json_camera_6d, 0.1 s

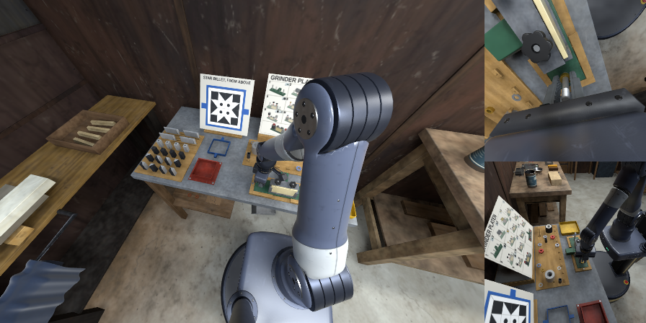R 90 95 742, 0 59 81, -40 74 -54, 20. Base. Camera 703, 0 -59 -81
{"arm": {"position": [0.090, 0.095, 0.742], "rotation": [0.917, 0.322, -0.235, -0.398, 0.740, -0.542], "gripper": 0.020}, "base": [0.000, 0.000, 0.000]}

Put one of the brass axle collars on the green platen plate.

{"arm": {"position": [0.089, 0.104, 0.753], "rotation": [0.917, 0.322, -0.234, -0.398, 0.741, -0.541], "gripper": 0.030}, "base": [0.000, 0.000, 0.000]}
